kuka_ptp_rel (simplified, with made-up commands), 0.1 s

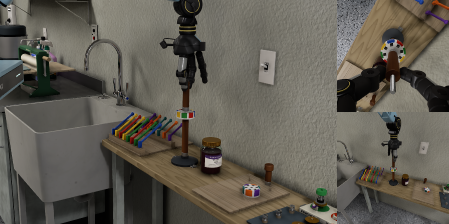R joints -12 38 2 93 -3 48 -47, 763 164 301, 1 -1 -100, 47 88 0, 18, tips 0 -22 176, 30 107 171, 0 19 178, -30 105 172. Torso joints 603. Camera 580 -1423 612, 7 96 -25, 100 -7 1

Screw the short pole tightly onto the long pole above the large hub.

PTP_REL {A1 -1.87, A2 0.08, A3 -2.51, A4 -0.08, A5 1.88, A6 0.16, A7 9.06}
GRIP(2.5)
SET_index({index_x 0.0, index_y -1.3, index_z 0.7})
